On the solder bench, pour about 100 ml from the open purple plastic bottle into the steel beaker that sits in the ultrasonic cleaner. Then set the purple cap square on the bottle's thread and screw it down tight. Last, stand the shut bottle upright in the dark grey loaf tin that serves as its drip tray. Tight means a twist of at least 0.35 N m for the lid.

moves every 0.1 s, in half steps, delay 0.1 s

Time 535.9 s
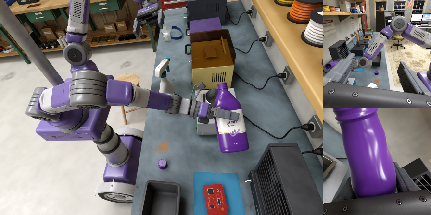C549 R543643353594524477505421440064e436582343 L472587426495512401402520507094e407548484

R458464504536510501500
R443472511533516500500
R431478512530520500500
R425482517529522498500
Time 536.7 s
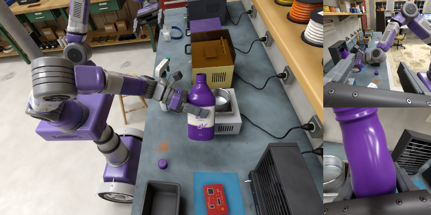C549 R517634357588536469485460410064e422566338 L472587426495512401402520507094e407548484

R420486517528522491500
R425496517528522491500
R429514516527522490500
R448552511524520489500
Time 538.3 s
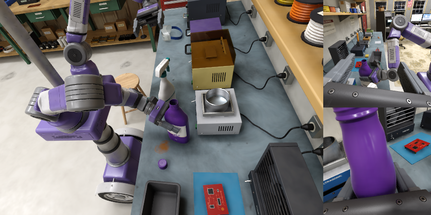C549 R495660362583538459456499410064e434581339 L471587426495512401402520507094e407548484

hold
hold
hold
hold
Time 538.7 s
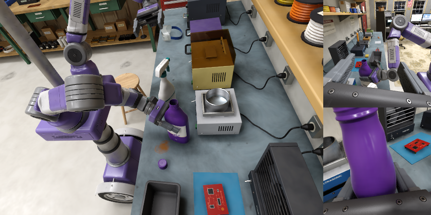C549 R495660362583538459456499410064e434581339 L471587426495512401402520507094e407548484

hold
hold
hold
hold
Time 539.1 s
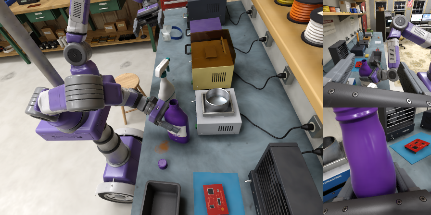C549 R495660362583538459456499410064e434581339 L471587426495512401402520507094e407548484

hold
hold
hold
hold
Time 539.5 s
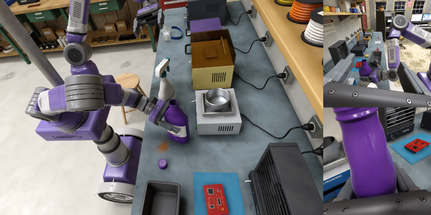C549 R495660362583538459456499410064e434581339 L471587426495512401402520507094e407548484

hold
hold
hold
hold
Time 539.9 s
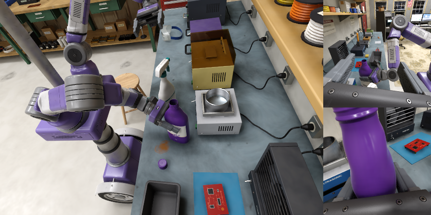C549 R495660362583538459456499410064e434581339 L471587426495512401402520507094e407548484

hold
hold
hold
hold
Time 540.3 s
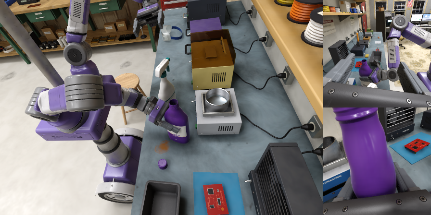C549 R495660362583538459456499410064e434581339 L471587426495512401402520507094e407548484

hold
hold
hold
hold
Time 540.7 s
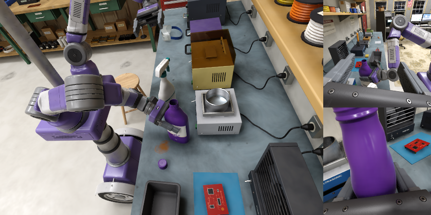C549 R495660362583538459456499410064e434581339 L471587426495512401402520507094e407548484

hold
hold
hold
hold
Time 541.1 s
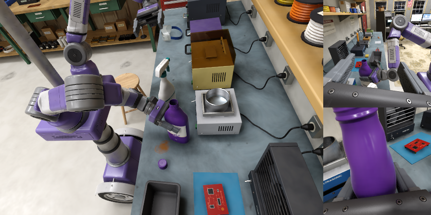C549 R495660362583538459456499410064e434581339 L471587426495512401402520507094e407548484

hold
hold
hold
hold
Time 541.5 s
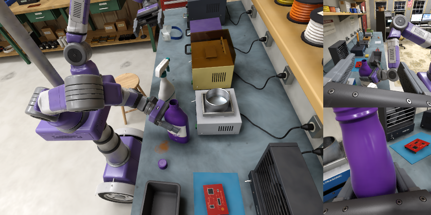C549 R495660362583538459456499410064e434581339 L471587426495512401402520507094e407548484

hold
hold
hold
hold
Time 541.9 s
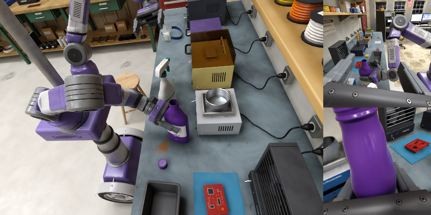C549 R495660362583538459456499410064e434581339 L471587426495512401402520507094e407548484

hold
hold
hold
hold
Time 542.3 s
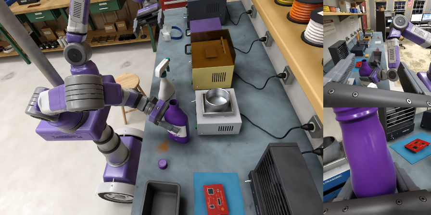C549 R495660362583538459456499410064e434581339 L471587426495512401402520507094e407548484

hold
hold
hold
hold
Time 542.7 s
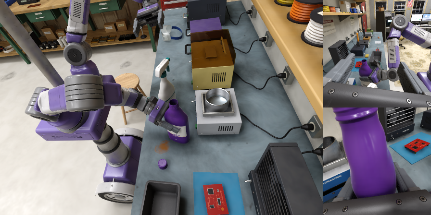C549 R495660362583538459456499410064e434581339 L471587426495512401402520507094e407548484

hold
hold
hold
hold
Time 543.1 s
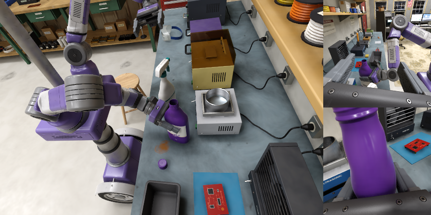C549 R495660362583538459456499410064e434581339 L471587426495512401402520507094e407548484

hold
hold
hold
hold
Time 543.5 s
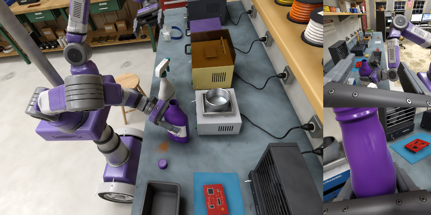C549 R495660362583538459456499410064e434581339 L471587426495512401402520507094e407548484

hold
hold
hold
R500500500503502500530
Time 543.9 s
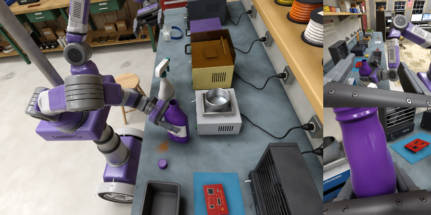C549 R495660362583538459456499410064e434581339 L471587426495512401402520507094e407548484

hold
hold
hold
hold
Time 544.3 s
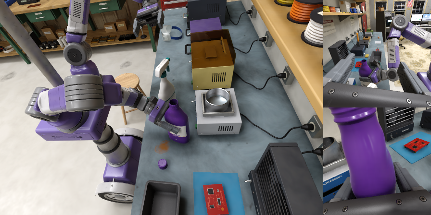C549 R495660362582539459455500411078e434581339 L471587426495512401402520507094e407548484

hold
R498502501
R491500504
R480498510
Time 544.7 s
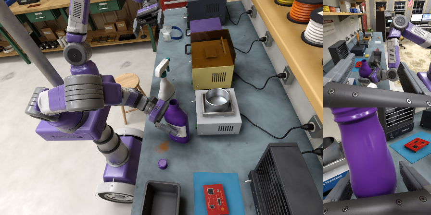C549 R494660362582539459455500411094e434581339 L471587426495512401402520507094e407548484

R460494520 L503502498502498499500
R439492529500500500474 L508502491506496498500
R420486533500502507500 L514506482514494495500
R409482529502506513500 L522510473521490494500
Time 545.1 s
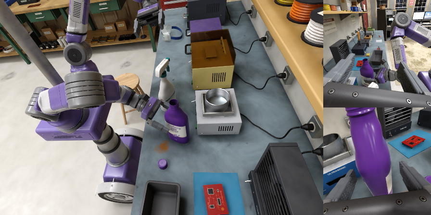C549 R486659366582539459455500411094e434580341 L472588425497513401402521506094e406548484

R418478511504510522500 L531512464527486492500
R438476494505514529500 L534514459530484490500
R450476483507516535500 L539510455530480487500
R453476481507516535500 L543506457529478488500
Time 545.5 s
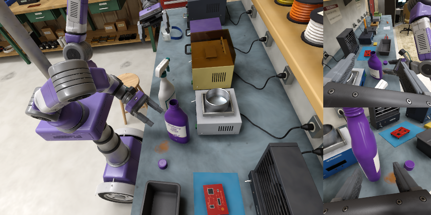C549 R469654368571554454449494414068e430572342 L479591417508534406404527501094e405546481

R454476479507516535500 L543500457526476488500
R456478481507516535500 L546496458522472486500
R460482477509516536500 L548490454518470484500
R467486473513516533500 L545486451514468485500
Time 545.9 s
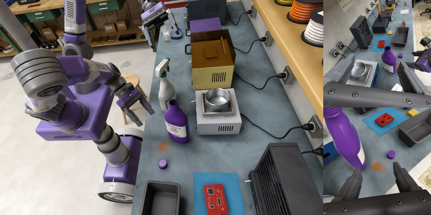C549 R459649364549572450442484420068e417560338 L489590408529548417408537489094e402544477

R477494467516514531500 L542482443509466486500
R485504464519514531500 L537480439503464488500
R497514457522512529500 L529482433494464489500
R508520451526512525500 L521492429490464493500
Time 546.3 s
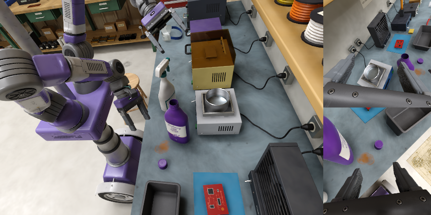C549 R454648358528585455439480424068e406555333 L497587397550548428415546472094e402542472

R519530446528512521500 L509506426484466499500
R528538444530510517500e499536448 L501518424480468503500
R538546441532510516500 L490538430479470508500
R548550441534510512500 L482556436480472513500
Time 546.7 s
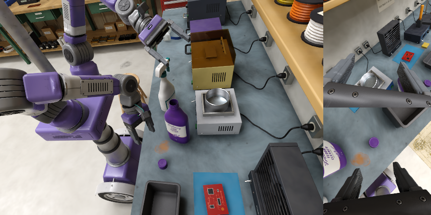C549 R459656346509596475435487426068e402559324 L499588380569539439427541445094e405542464

R546550445532508509500 L475572444479474516500
R539542453526506508500 L471584455480474520500
R529530465518504504500 L466594468483476520500
R519518478511504502500 L463600478486476521500e533522457
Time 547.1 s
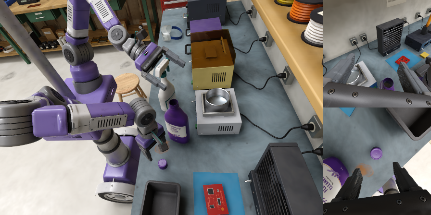C549 R468665334500600496431498428068e405572313 L493604368575541447436522426094e413545457

R508508491506502501500 L464602492487476522500e531524459
L463602501490476523500
L468594507492478519500
L472582509495482516500
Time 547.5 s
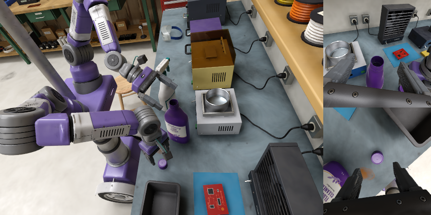C549 R470667333500600500430500429068e406576310 L485626367576548457448506415094e420550449

L480558507497488512500
L486536505498492507500
L494516502
hold
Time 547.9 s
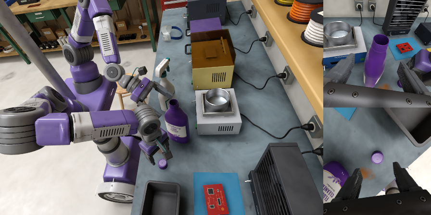C549 R470667333500600500430500429068e406576311 L481637368576553462455500411094e425554444

hold
L500500500
hold
hold
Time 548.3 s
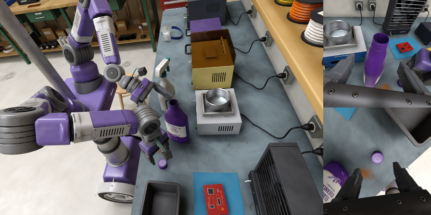C549 R470667333500600500430500429068e406576311 L481637368576553462455500411094e425555444

hold
R503502500
hold
hold
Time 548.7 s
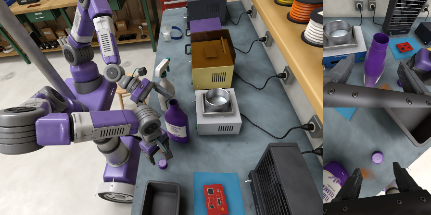C549 R470667333500600500430500429068e406576311 L481637368576553462455500411094e425555444

hold
hold
hold
hold
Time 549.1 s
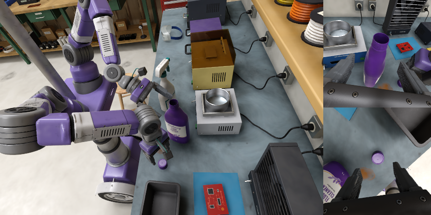C549 R470667333500600500430500429068e406576311 L481637368576553462455500411094e425555444

hold
hold
hold
hold
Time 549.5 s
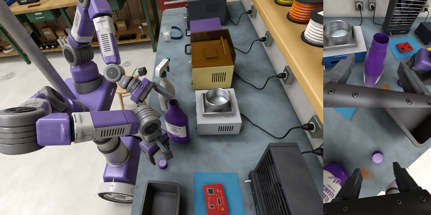C549 R470667333500600500430500429068e406576311 L481637368576553462455500411094e425555444

hold
hold
R500508500 L506510498
R499518498 L511522494498500497500
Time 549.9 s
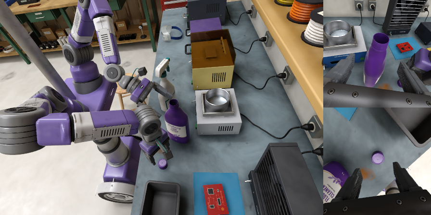C549 R470667333500600500430500429068e406576311 L481637368576553462455500411094e425555444

R500536497 L521540492497500492500
R500548497 L528554487496500491500
R502550499 L532562486494500489500
R502544499 L529558485493502488500
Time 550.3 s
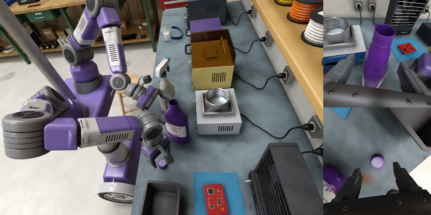C549 R470675332500600500430500429068e408580310 L486647366579548461455500411094e432562440

R502538499 L523546488496502491500
R500532500 L520532490497500492500
R500530500 L518526491498500494500
R500530500 L517526492496500495500
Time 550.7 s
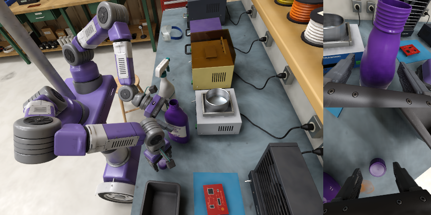C549 R470683332500600500430500429068e411584309 L491656363581541459455500411094e440573435

R500526500 L515522494496500495500
R500518500e502516493 L512516493
R499510498 L506508495499500498500
R499504498
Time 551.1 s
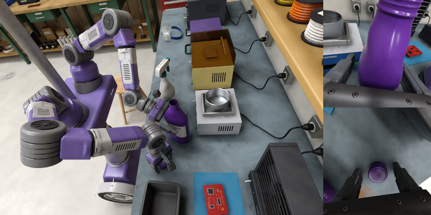C549 R470688332500600500430500429068e413588308 L495660362582538458455500411094e443579433

hold
R501500502500500500460 L501498502500500500460
R501498502500500500460 L500500500500500500460
R500500500500500500460 L500500500500500500460
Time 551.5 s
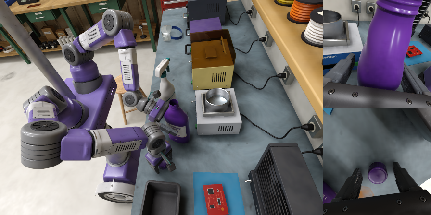C549 R470688332500600500430500429067e413589308 L495660362582538458455500411094e443579433

R500500500500500500460
R500500500500500500460 L500500500500500500460
R500500500500500500490 L500500500500500500460
R500500500500500500490 L500500500500500500490
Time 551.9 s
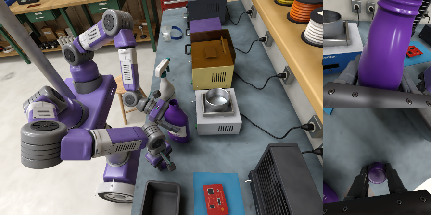C549 R470688332500600500430500429038e413589308 L495660362583538458455500411064e443579433

R500500500500500500490 L500500500500500500490
L500500500500500500490
hold
hold
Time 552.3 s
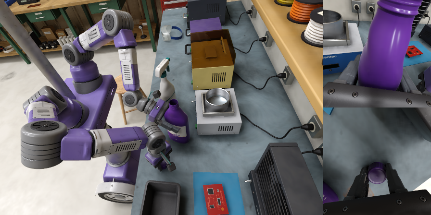C549 R470688332500600500430500429038e413589308 L495660362583538458455500411064e443579433

hold
hold
hold
hold
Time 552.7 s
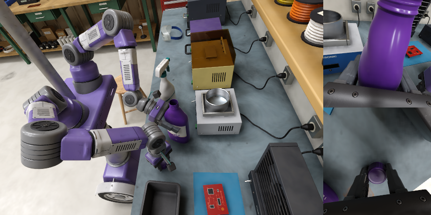C549 R470688332500600500430500429038e413589308 L495660362583538458455500411064e443579433

hold
hold
hold
R500488500500496500500
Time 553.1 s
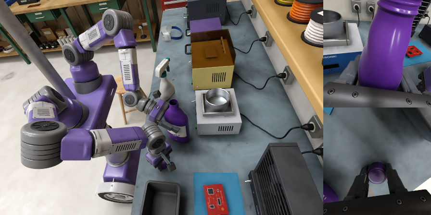C549 R470688332500600500430500429038e413589308 L495660362583538458455500411064e443579433

R500474500500492500500
R500450500500484500500
R500430500500476500500
R502414503500470500500
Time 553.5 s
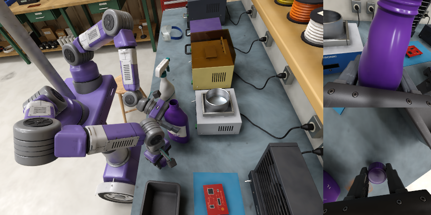C549 R470681332500600500436500423038e411585308 L495660362583538458455500411064e443579433

R502406506501464502500
R503402508501462502500
R505404506500462500500e477466510
R505404506500462500500e480472510
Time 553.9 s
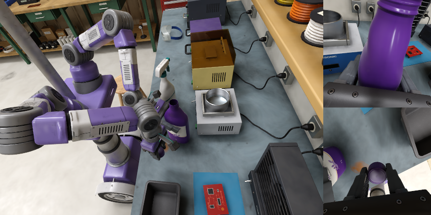C549 R471660333500600500459500409038e406575310 L495660362583538458455500411064e443579433

R505406506500462500500
R506406508500462500500
R506406508500462500500
R507408512500462500500
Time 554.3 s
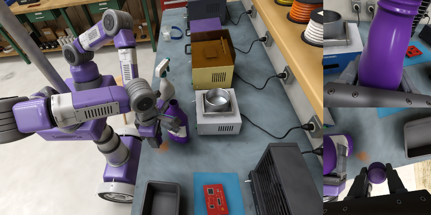C549 R472640335500600500486500401038e402569313 L495660362583538458455500411064e443579433

R509416516498462501500
R515426524498462501500
R521438534501462502500
R528452547501462502500
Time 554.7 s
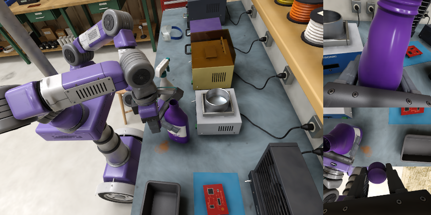C549 R474624338500600500511500401038e402565317 L495660362583538458455500411064e443579433

R532464556500462500500
R541476567499462498500
R544486575500464500500
R543494573500468500500
